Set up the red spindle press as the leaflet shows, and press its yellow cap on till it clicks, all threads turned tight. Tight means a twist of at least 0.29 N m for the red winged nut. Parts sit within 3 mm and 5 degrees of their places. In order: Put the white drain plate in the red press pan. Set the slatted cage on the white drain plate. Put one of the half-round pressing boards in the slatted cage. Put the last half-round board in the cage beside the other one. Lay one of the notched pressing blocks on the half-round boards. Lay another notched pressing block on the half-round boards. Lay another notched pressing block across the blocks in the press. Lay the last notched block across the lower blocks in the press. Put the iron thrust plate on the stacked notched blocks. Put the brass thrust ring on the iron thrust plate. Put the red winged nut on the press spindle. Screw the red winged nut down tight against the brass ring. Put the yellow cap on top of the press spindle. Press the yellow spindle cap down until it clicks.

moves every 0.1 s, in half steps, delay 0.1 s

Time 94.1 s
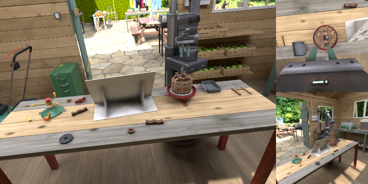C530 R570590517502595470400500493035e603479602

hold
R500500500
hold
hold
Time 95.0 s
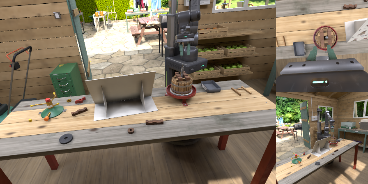C530 R570589517502595470400500493035e603479602

hold
B499498500
B498494500
B496488500
B493481500
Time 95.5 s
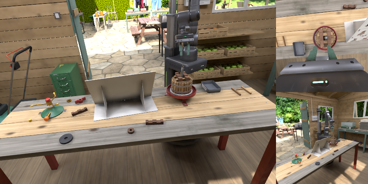C530 R568589516502595470400500493035e601479601

B491474500
B489468500
B487462500
B485457500
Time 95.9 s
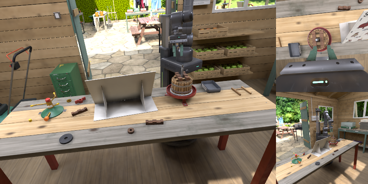C530 R553589513502595470400500493035e586479598

B483452499
B482448499
B480444500
B479441500
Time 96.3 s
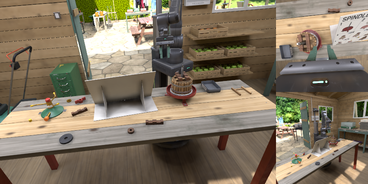C530 R532589509502595470400500493035e569479595

B478438500
B478436500
B477434500
B477434499
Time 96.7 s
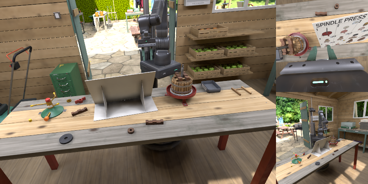C530 R503589503502595470400500493035e541479589

B477434499
B477434500
B477435500
B478436500
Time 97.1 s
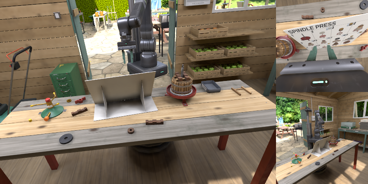C530 R469589496502595470400500493035e502479581

B479439500
B480442500
B481446499
B482450499
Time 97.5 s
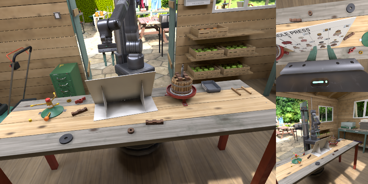C530 R441589490502595470400500493035e475479576

B484455500
B486460500
B488466500
B490471500
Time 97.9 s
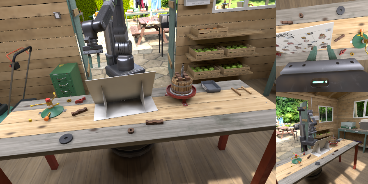C530 R422589487502595470400500493035e456479572

B492477500
B494484500
B496491500
hold
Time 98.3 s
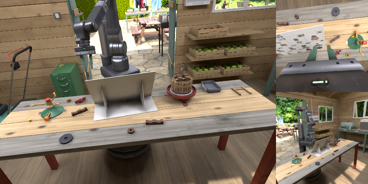C530 R414589485502595470400500493035e448479570

hold
hold
hold
hold
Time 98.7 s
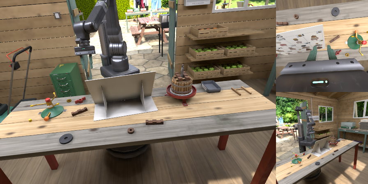C530 R415589485502595470400500493035e448479570

hold
R498498500500498500500
R486498495502482502500
R471502490502464506500
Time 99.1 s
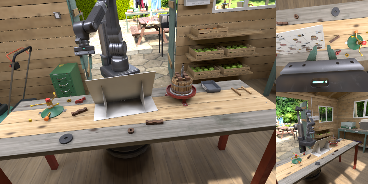C530 R413588485503595470401499487035e447479569

R455522483503450508500
R445546480505438508500
R446560478505432508500
R447562480503432510500
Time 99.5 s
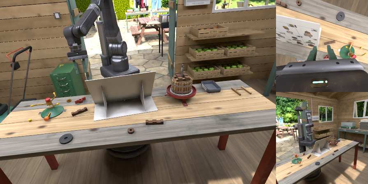C530 R402597480510597476416495445035e439483554

R451564484503432510500
R455568487503432510500
R457570487505432510500
R459570487505432510500
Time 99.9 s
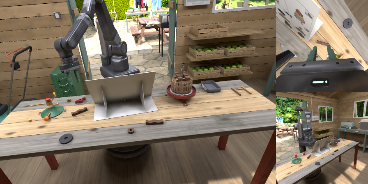C530 R391613477513598486455493411035e428492537

R461572487503432510500
R463576489503432510500
R467578491503432510500
R470578494503434510500
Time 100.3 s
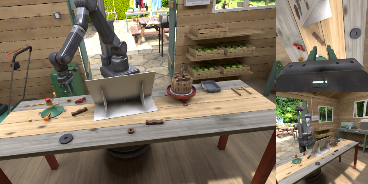C530 R382630474510599495507494400035e419503523

R478574496503438510500
R484568497503444508500
R490556499503454508500
R496542502502464506500
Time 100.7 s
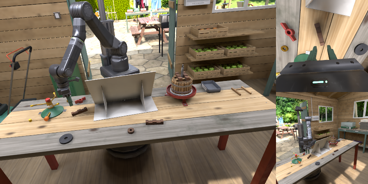C530 R378645473505600502548499412035e415513513

R500522502500480504500
hold
R502498502500500500500
hold
R502502502
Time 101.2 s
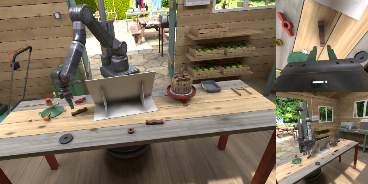C530 R378648473503600502556500417035e415515511

R510518505
R517534509500502500500
R517540509
R512538507
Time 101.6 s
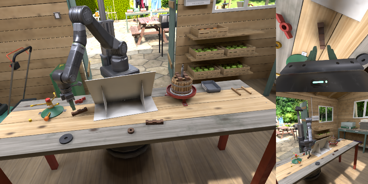C530 R380654474503600502555500416035e415518508

R506532504
R502528502
R500518502
R502510502
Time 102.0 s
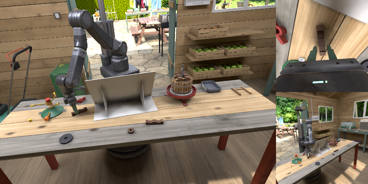C530 R381661474503600502555500416035e413522505

hold
hold
R500498502500500500465
hold
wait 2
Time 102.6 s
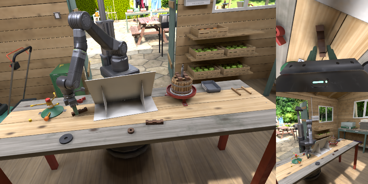C530 R381662474504600503555500416035e413523505

hold
hold
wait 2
R502480500
R502460506
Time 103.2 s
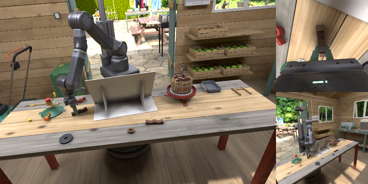C530 R381662474504600503555500416021e413523505

R507440539500502500500
R517428571500506500500
R538426581500508500500
R558432579500508500500
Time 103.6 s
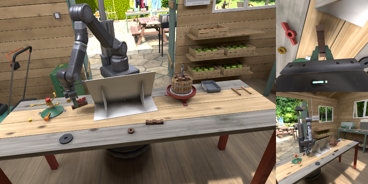C530 R384648484503600502552500415021e418507518

R577440572502508500500
R587448567502510500500
R596454561500510500500
R600456556500508498500
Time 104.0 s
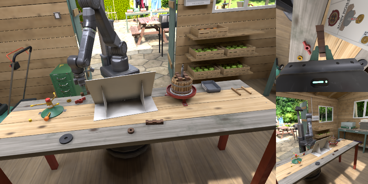C530 R399636498503600502547500412021e428496528

R604460552500508498500
R607464548500508498500
R609466546500508498500
R611468543500508498500
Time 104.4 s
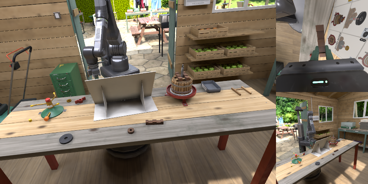C530 R421628510503600501541500409021e443486543

R613470539500508500500
R614472535502508498500
R614472533502508498500
R616474531500508498500
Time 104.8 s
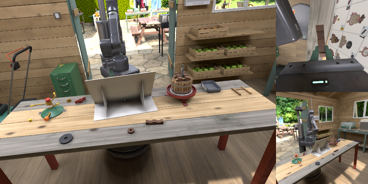C530 R449620519503600502535500406021e457480564

R618476529500508498500
R618478525500508498500
R621478523500508498500
R623478519500508498500
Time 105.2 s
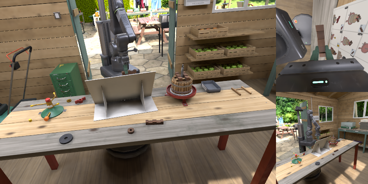C530 R474615526503600501529500404021e459479574

R623480517500508498500
R623482515502508496500
R623484511502510496500
R624484507500510498500
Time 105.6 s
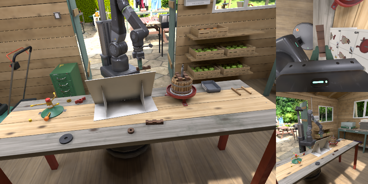C530 R501611530504600501523500403021e466479574

R624486503500508500500
R624486499500508498500
R625488491500508498500
R622490483500508498500
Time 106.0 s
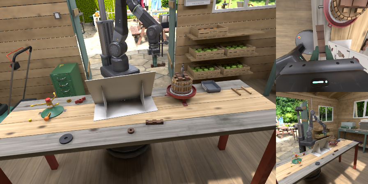C530 R524608531503600500517500401021e475481572

R617496471500508498500
R605498460500508498500
R584502444500506500500
R559508432500506500500
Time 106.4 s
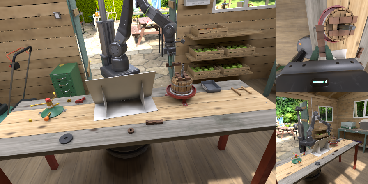C530 R550607525504600500511500401021e492487566

R530520444
R509532467
R499530484
R496520494
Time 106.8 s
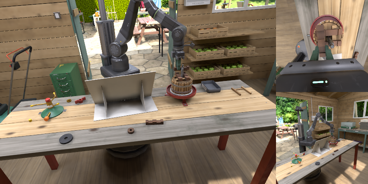C530 R559613513503600501508500400021e503494558

R496508498
hold
hold
hold
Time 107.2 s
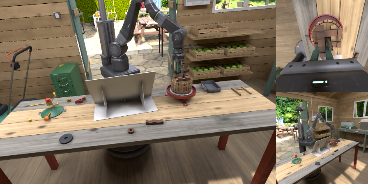C530 R559615512504600500508500400021e504495557

hold
hold
R496498502
R494498502
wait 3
R498504502
R500508504500502498500
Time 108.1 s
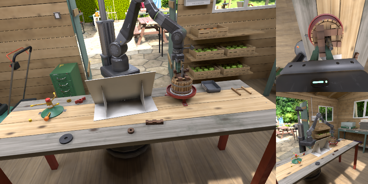C530 R558615512504600500508500400021e503495557

R500510504
R498508502
R498508500
R498508500500500500514
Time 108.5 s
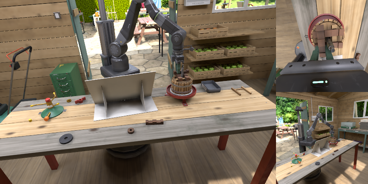C530 R558617513504600500507500400021e504495557

hold
hold
hold
hold
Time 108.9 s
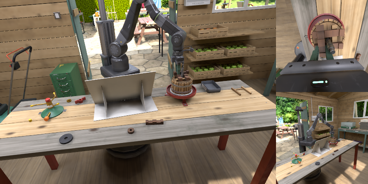C530 R559618513504600501507500400031e505496557

hold
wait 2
R496482502
R496462502
R494444500
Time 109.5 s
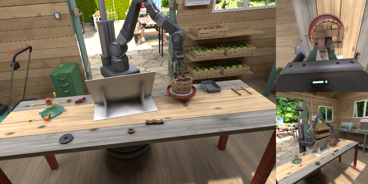C530 R558614513504600500507500400035e503494558

R488432493500500498500
R472422470500500494500
R456416449501502490500
R443420431499502486500
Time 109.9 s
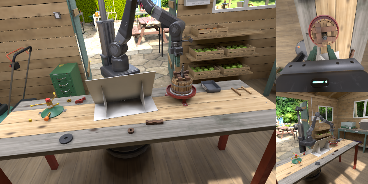C530 R553598506509600501506500400035e492489559

R435430425499502486500
R434440421501502488500
R434448419501502488500
R430458414499502488500
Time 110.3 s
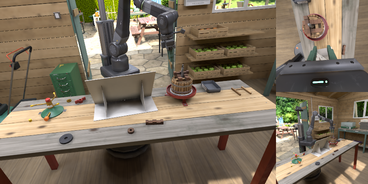C530 R539584489519598501505500400035e480485557

R426466412499502488500
R427478410501502488500
R427494410501502488500
R426514412499502488500
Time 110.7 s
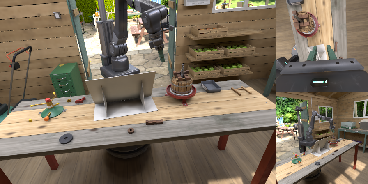C530 R523579469529596501504500400035e474487548

R430530414499502488500
R436552423499502488500
R443572431499502488500
R454586442499502486500
